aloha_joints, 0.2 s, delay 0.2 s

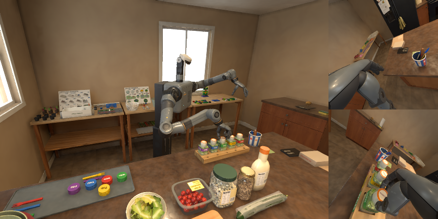R joints 15 52 -31 133 40 -70 22, 484 -128 129, 0 0 -100, 81 59 0, 33, tips 16 21 123, 26 70 125, 6 71 124, -14 43 57. L joints 4 86 19 123 79 -80 34, 513 382 358, 1 -1 -100, -100 0 -1, 96, tips 17 13 122, 29 -106 123, 6 -107 125, -18 -107 121. Torso joints 781. Base. Camera 626 -1273 701, -47 82 -32, 87 50 1
[0.071, 1.500, 0.325, 2.155, 1.372, -1.390, 0.592, 1.00, 0.017, 0.013, 0.122, 0.029, -0.106, 0.123, 0.006, -0.107, 0.125, -0.018, -0.107, 0.121, 0.255, 0.906, -0.550, 2.321, 0.705, -1.230, 0.383, 0.34, 0.016, 0.021, 0.123, 0.026, 0.070, 0.125, 0.006, 0.071, 0.124, -0.014, 0.043, 0.057, 0.781, 0.000, 0.000, 0.000]

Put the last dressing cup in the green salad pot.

[0.070, 1.500, 0.327, 2.156, 1.372, -1.391, 0.592, 1.00, 0.017, 0.013, 0.122, 0.029, -0.106, 0.123, 0.006, -0.107, 0.125, -0.018, -0.107, 0.121, 0.261, 0.928, -0.504, 2.350, 0.747, -1.266, 0.400, 0.39, 0.017, 0.018, 0.124, 0.026, 0.074, 0.125, 0.006, 0.074, 0.124, -0.013, 0.043, 0.057, 0.781, 0.000, 0.000, 0.000]
